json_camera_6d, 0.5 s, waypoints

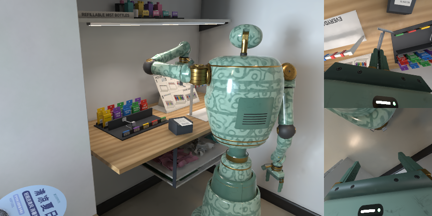R 738 509 1693, -1 94 33, -27 -32 91, 110. L 142 -192 1733, -3 94 34, -95 7 -29, 4. Base. Camera 1500, 1 -94 -33
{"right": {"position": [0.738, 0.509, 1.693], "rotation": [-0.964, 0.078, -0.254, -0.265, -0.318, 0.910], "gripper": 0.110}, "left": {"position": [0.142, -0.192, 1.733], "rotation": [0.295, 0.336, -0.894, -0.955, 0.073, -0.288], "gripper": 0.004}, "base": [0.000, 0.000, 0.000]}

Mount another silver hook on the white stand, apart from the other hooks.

{"right": {"position": [0.738, 0.509, 1.693], "rotation": [-0.964, 0.078, -0.254, -0.266, -0.319, 0.910], "gripper": 0.110}, "left": {"position": [0.261, -0.241, 1.791], "rotation": [0.570, 0.288, -0.769, -0.821, 0.173, -0.544], "gripper": 0.000}, "base": [0.000, 0.000, 0.000]}
